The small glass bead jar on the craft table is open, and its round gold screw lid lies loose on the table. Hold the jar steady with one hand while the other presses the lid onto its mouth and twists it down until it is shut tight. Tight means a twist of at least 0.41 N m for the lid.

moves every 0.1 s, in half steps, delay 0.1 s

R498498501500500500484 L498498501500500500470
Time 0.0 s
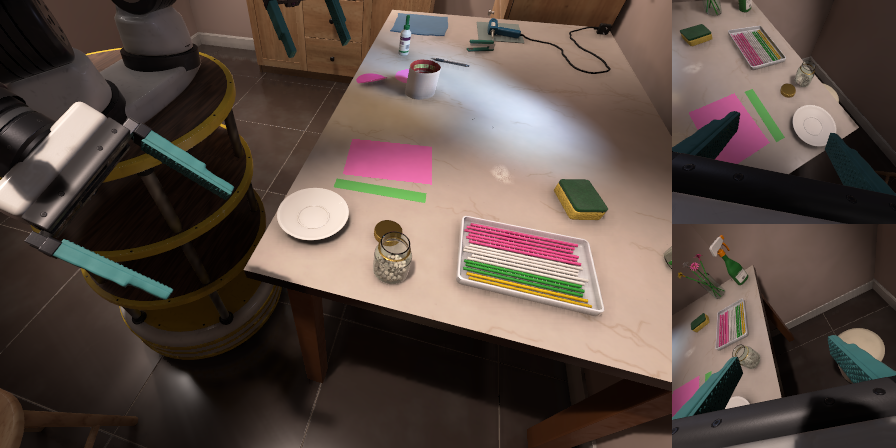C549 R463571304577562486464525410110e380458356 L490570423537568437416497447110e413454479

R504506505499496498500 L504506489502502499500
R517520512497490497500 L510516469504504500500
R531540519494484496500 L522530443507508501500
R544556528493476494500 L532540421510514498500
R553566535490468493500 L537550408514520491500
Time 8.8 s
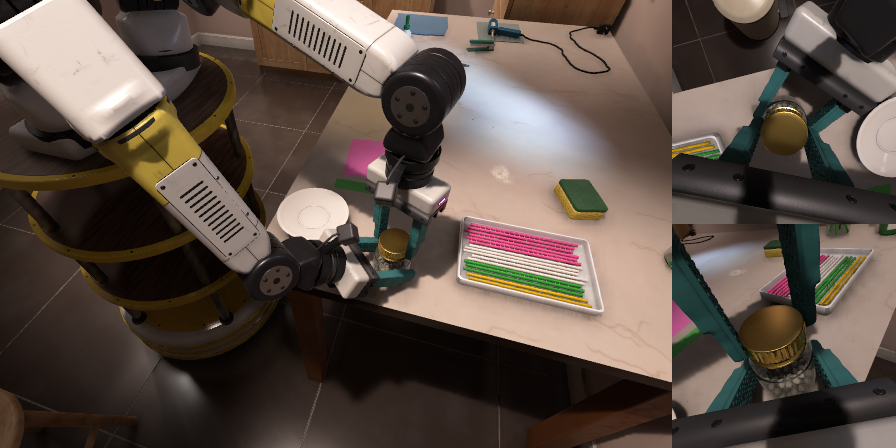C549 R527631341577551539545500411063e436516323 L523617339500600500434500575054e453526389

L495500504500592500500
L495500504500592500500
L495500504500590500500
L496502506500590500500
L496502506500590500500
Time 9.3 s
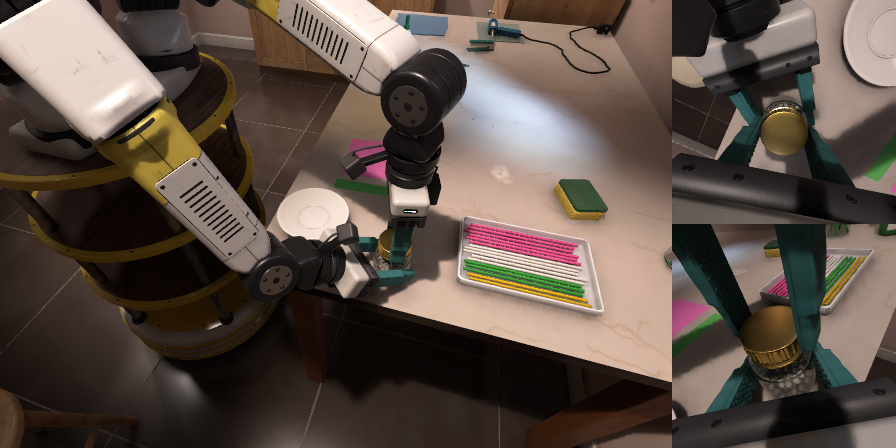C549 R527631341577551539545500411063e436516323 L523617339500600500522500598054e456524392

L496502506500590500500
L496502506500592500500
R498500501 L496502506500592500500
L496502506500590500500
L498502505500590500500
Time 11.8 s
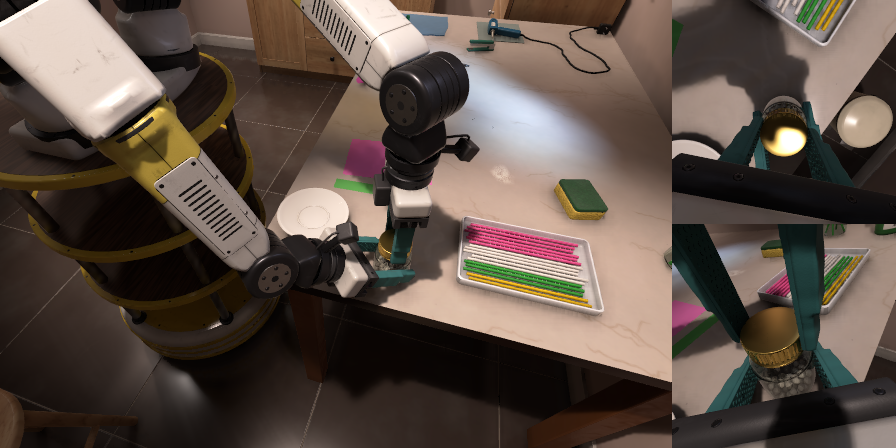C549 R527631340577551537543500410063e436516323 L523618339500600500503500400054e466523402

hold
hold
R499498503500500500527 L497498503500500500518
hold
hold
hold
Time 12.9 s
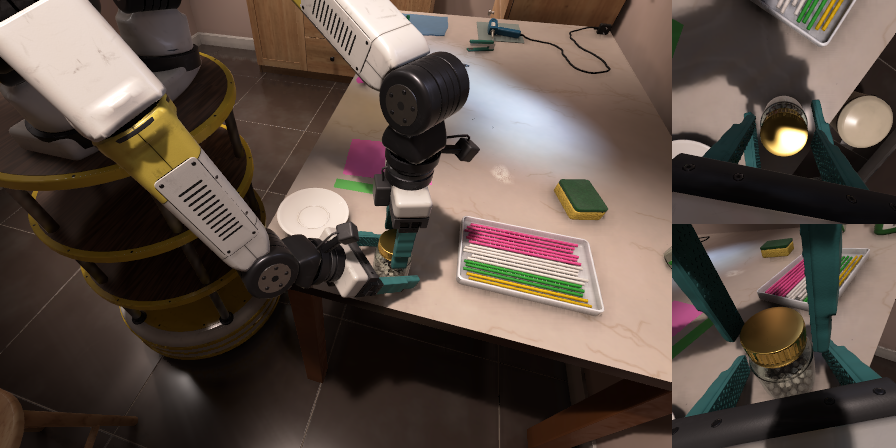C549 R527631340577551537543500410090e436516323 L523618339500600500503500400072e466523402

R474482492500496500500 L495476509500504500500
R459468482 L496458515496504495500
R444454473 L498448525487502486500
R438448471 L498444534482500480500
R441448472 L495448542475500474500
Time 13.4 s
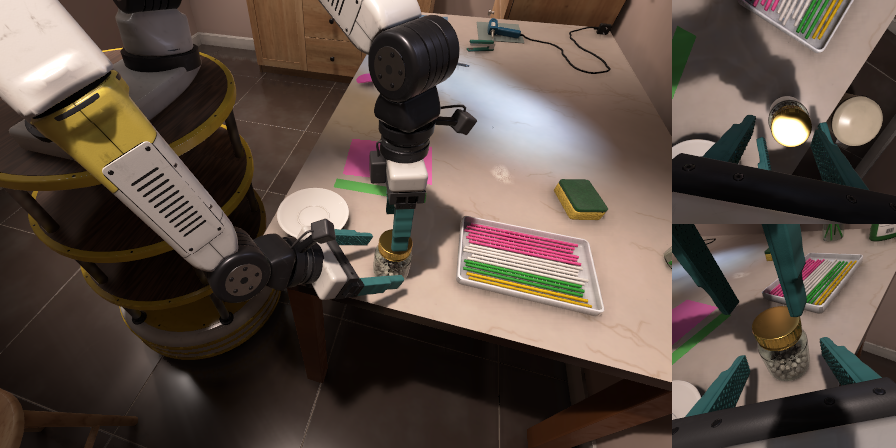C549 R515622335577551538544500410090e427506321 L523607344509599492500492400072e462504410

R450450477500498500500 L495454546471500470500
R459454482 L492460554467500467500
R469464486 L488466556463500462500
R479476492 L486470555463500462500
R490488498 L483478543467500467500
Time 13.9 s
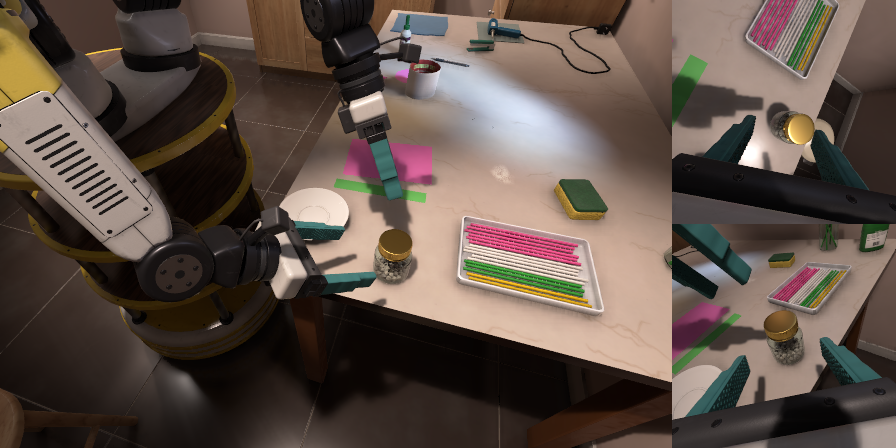C549 R505612330576551539545500411090e420497322 L521598356537586464494464407072e453480426

L484486532475500474500
L489492518483500482500
L493494510490500487500
R499498503
hold
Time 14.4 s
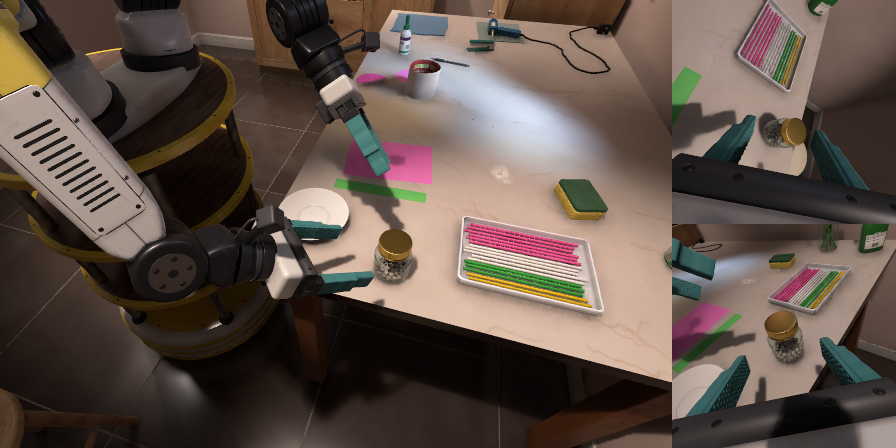C549 R505611329576551539545500411090e419496322 L518595362551570450485450415072e444474426

L499498503
hold
hold
hold
hold
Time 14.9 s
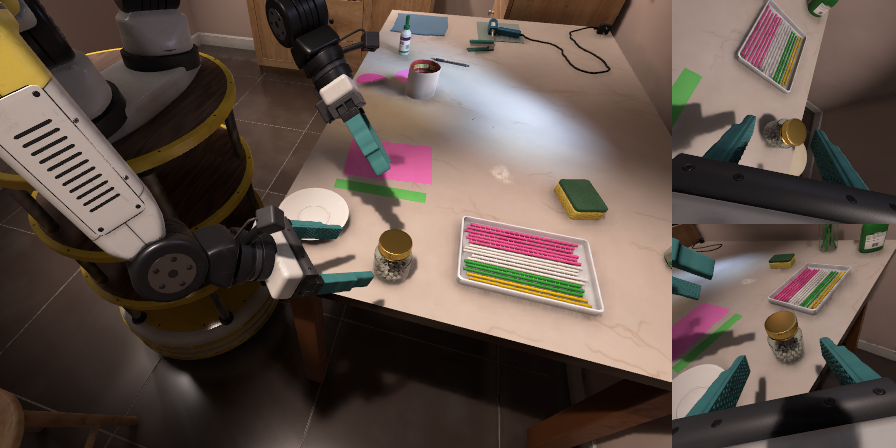C549 R505611329576551539545500411090e419496322 L518595362551570450485450415072e444474426

hold
hold
hold
hold
hold
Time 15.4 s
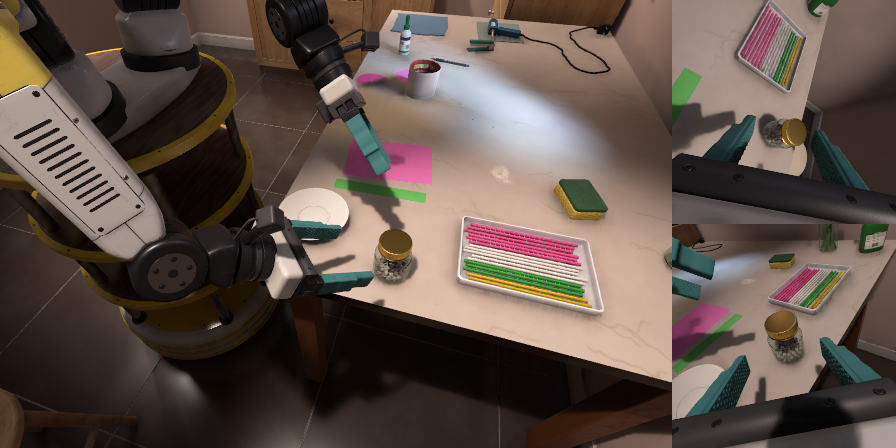C549 R505611329576551539545500411090e419496322 L518595362551570450485450415072e444474426

done
